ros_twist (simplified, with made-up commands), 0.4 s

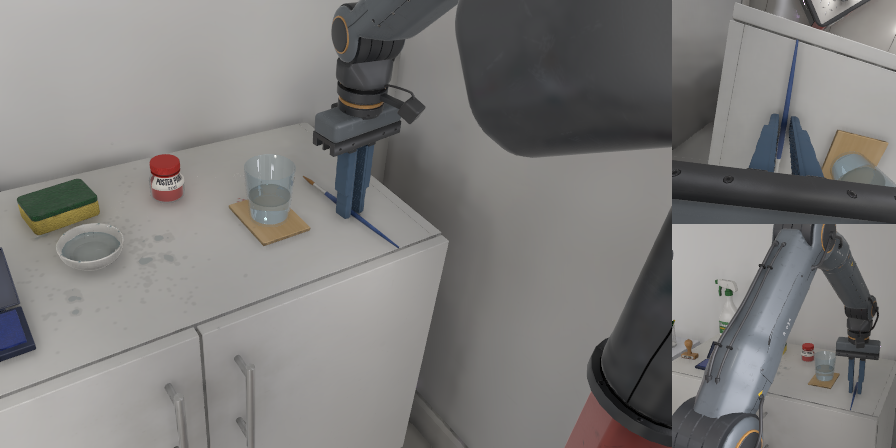R 574 401 813, 0 0 -100, -79 61 0, 16. Camera -231 296 1367, 80 12 -59, 20 -98 7

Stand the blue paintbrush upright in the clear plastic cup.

twist: {linear: {x: 0.000, y: 0.000, z: 0.000}, angular: {x: 0.00, y: 0.00, z: 0.00}}
gripper: {position: 0.009}
